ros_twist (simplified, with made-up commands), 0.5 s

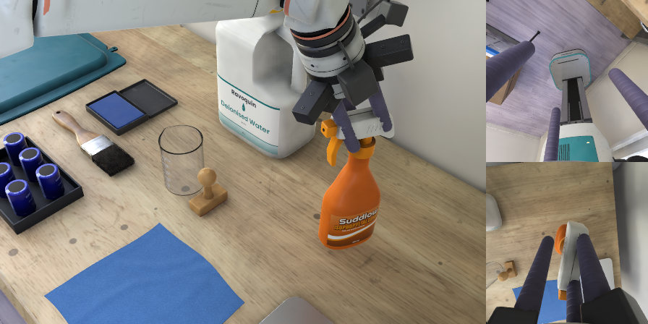R 596 -838 226, 15 -39 -91, -15 -92 37, 37. L 511 -64 285, 0 0 -100, 0 -100 0, 116. Camera 57 -697 664, 74 1 -68, 1 -100 0

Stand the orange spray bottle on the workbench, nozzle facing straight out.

right_twist: {linear: {x: 0.027, y: -0.010, z: -0.064}, angular: {x: -0.01, y: 0.00, z: 0.66}}
right_gripper: {position: 0.000}
left_twist: {linear: {x: 0.000, y: -0.001, z: 0.000}, angular: {x: 0.00, y: 0.00, z: 0.00}}
left_gripper: {position: 0.116}
